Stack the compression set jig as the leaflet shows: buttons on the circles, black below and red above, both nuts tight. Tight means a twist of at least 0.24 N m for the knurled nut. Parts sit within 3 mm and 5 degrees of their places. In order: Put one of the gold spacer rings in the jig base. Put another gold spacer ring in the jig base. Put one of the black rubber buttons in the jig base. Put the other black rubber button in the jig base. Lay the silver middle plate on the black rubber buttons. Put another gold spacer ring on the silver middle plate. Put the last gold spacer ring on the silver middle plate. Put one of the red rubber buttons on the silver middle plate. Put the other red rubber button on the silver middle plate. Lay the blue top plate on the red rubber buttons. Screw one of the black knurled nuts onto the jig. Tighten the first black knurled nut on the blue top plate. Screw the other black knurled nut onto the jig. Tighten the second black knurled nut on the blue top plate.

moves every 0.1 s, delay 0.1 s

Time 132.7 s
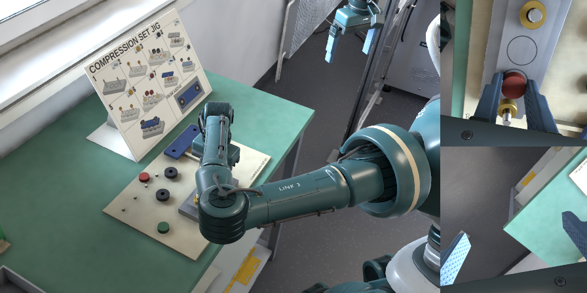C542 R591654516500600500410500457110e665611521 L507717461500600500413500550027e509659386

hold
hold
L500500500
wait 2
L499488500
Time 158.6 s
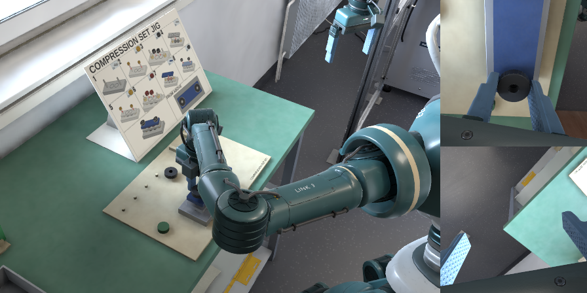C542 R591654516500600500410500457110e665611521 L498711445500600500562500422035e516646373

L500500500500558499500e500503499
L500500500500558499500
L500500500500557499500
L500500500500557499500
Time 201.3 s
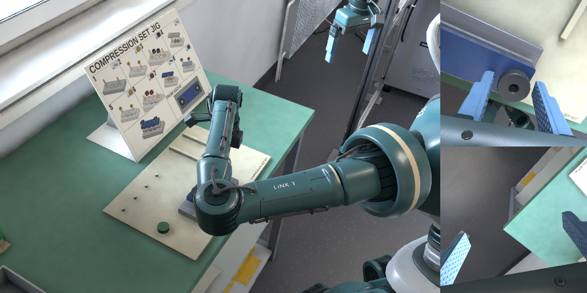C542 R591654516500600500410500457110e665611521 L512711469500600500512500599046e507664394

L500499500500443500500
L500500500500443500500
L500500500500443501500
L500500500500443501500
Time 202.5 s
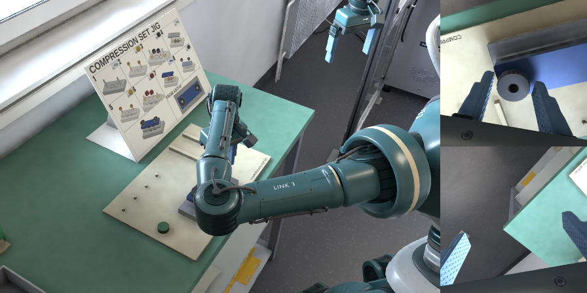C542 R591654516500600500410500457110e665611520 L512711469500600500429500430046e507665395

L500500500500443501500
L500501500500443500500
L500501500500443500500
L500500500500443501500e500498501
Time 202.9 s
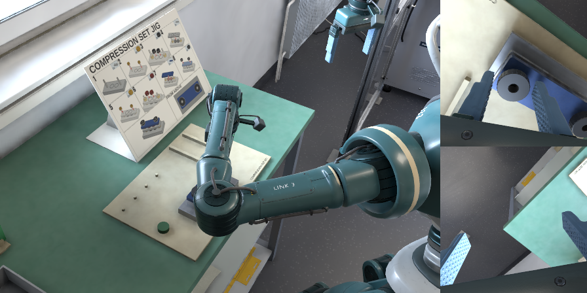C542 R591654516500600500410500457110e665611520 L512711469500600500493500400046e508665395

L500499500500443501500
L500499500500443501500
L500501500500443500500
L500500500501446500500
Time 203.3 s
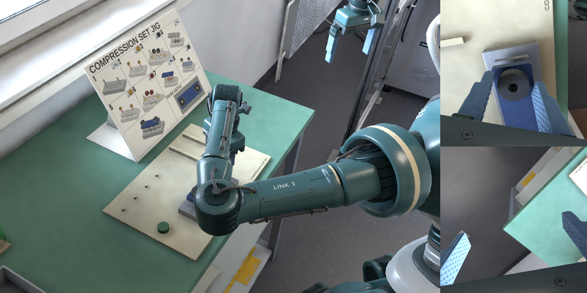C542 R591654516500600500410500457110e665610521 L512711469500600499575500434046e508665395

L500500500500463501500
L500500500500482501479
hold
hold
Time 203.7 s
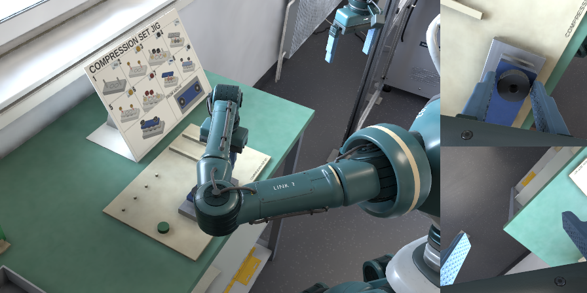C542 R591654516500600500410500457110e665610521 L512711469500600500593500464035e508665395

hold
L500500500500522500500
L500500500500544499500
L500500500500554499500
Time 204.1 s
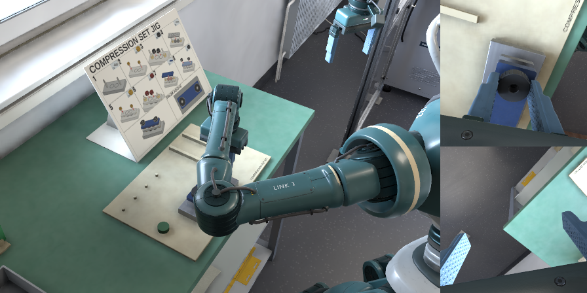C542 R591654516500600500410500457110e665610521 L512711469499600500578500438034e508665395

L500500500500554499500
L500500500500554499500
L500500500499554499500
L500500500499554499500
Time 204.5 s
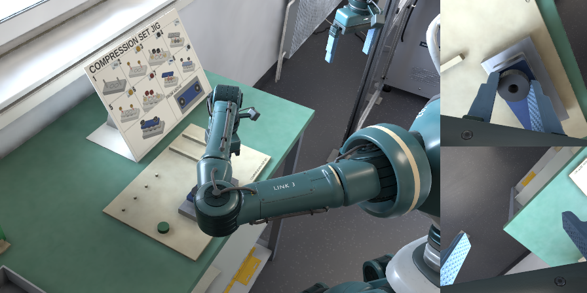C542 R591654516500600500410500457110e665610521 L512711469500600500513501401034e508665394

L500500500499554499500e499496501
L500500500499554499500
L500500500499554500500
L500500500500555500500
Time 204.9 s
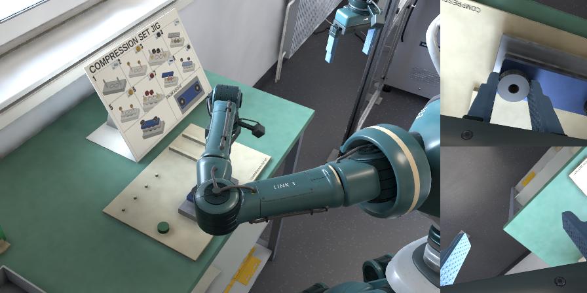C542 R591654516500600500410500457110e665611520 L512711469500600500439500420034e507664394

L500500500500555500500
L500500500500554499500
L500500500500554499500
L500500500500554499500
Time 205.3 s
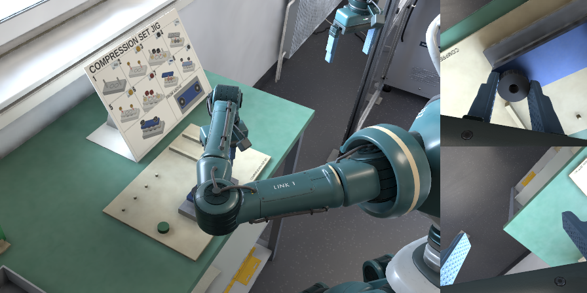C542 R591654516500600500410500457110e665611520 L512711469500600500401500486034e508664394

L500500500500554499500
L500500500500555499500
L500500500500555499500
L500500500500554499500
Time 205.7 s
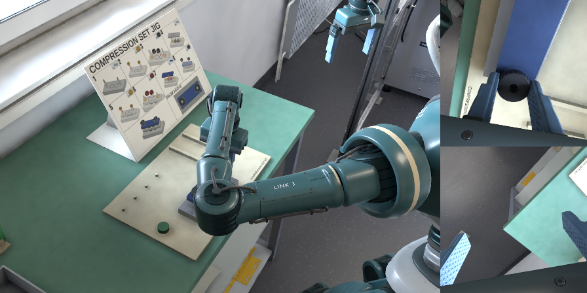C542 R591654516500600500410500457110e665611520 L512711469500600500420499560034e508664394

L500500500499554499500
L500500500499554499500
L500500500499555499500
L500500500500554499500
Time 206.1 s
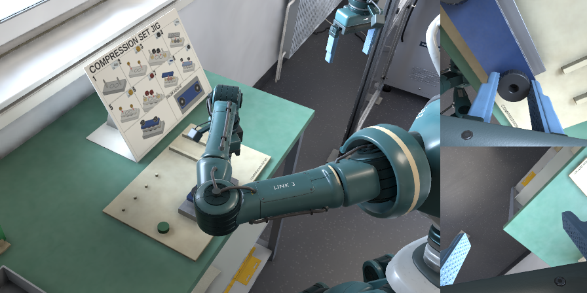C542 R591654516500600500410500457110e665611520 L512711469500600500486500599034e508665394

L500500500500554499500
L500500500500554500500e500498500
L500500500500552500500
L500500500500544500500
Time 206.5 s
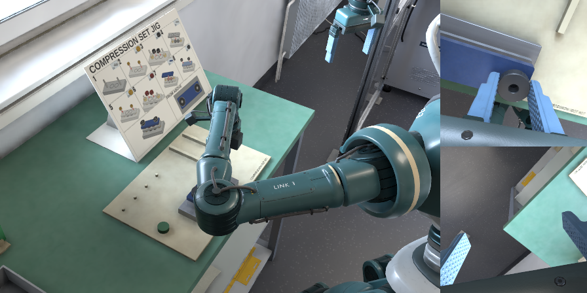C542 R591654516500600500410500457110e665610521 L512711469500600500558500581034e508664394

L500500500500533500500
L500500500500519500500
hold
hold
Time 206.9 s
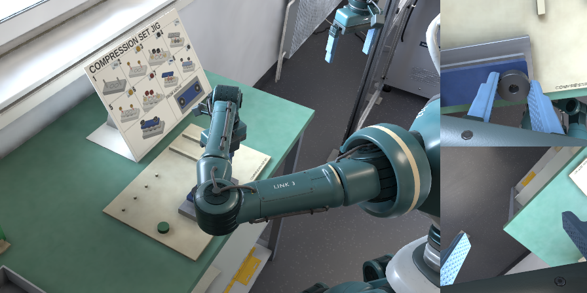C542 R591654516500600500410500457110e665610521 L512711469500600500579500561034e508664394

L500500500499501500521
hold
L500500500500501500500
hold
